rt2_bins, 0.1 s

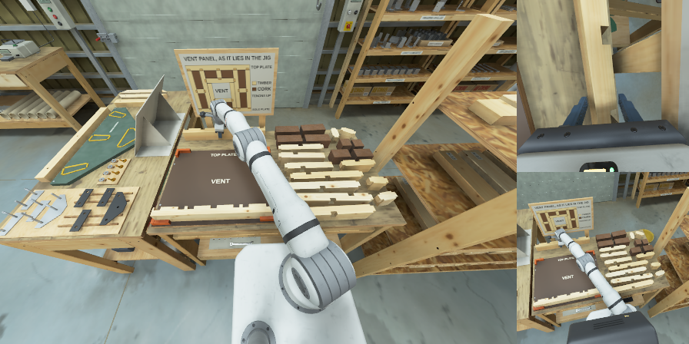R 838 345 51, 36 16 -92, 93 -2 36, 57. Base. Head -2 52. Camera -1 147 718, 62 -2 -79, -4 -100 0

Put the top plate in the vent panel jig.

0 128 128 128 128 128 128 194 128 128 128 128 128
